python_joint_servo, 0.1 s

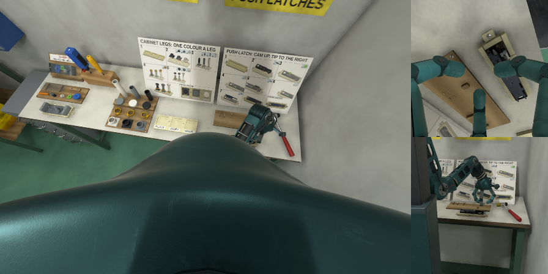R joints 32 12 103 -23 -81 -146, 406 -254 56, 0 1 -100, -36 93 1, 42, tips 0 -30 137, 25 15 136, -25 14 137. Torso joints 705. Camera 86 2 774, 37 1 -93, 3 -100 0
arm.servo_j([0.564, 0.202, 1.791, -0.395, -1.418, -2.554])
arm.gripper.move(0.042)
arm.move_thumb(0.000, -0.030, 0.137)
arm.move_index(0.025, 0.015, 0.136)
arm.move_middle(-0.025, 0.014, 0.137)
torso.move(0.705)

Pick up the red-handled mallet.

arm.servo_j([0.655, 0.330, 1.605, -0.373, -1.340, -2.580])
arm.gripper.move(0.043)
